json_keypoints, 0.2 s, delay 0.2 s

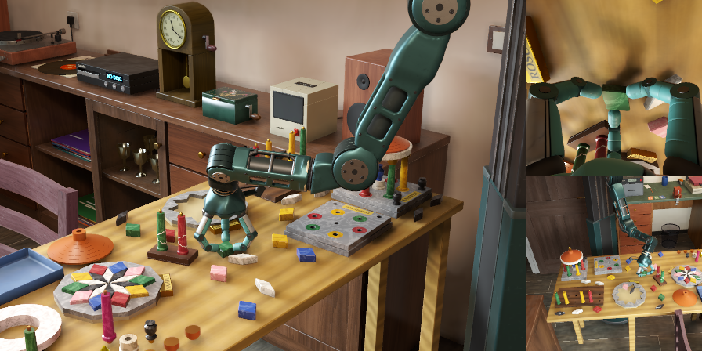R 482 -110 849, 0 0 -100, -11 99 0, 37, tips 0 -27 136, 23 13 136, -23 13 136. Base. Camera 326 1380 1615, 4 -93 -37, -100 -5 0
{"arm": {"points": [481.7, -109.7, 969.0, 485.0, -138.8, 849.1, 478.7, -81.8, 848.8], "thumb": [0.0, -27.4, 136.0], "index": [23.1, 13.3, 136.4], "middle": [-23.1, 13.3, 136.3]}, "base": [0.0, 0.0, 0.000]}

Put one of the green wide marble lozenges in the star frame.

{"arm": {"points": [483.1, -112.4, 986.4, 485.9, -133.5, 866.5, 480.3, -92.5, 866.3], "thumb": [0.0, -24.5, 134.9], "index": [19.1, 11.4, 134.4], "middle": [-18.1, 10.4, 134.3]}}
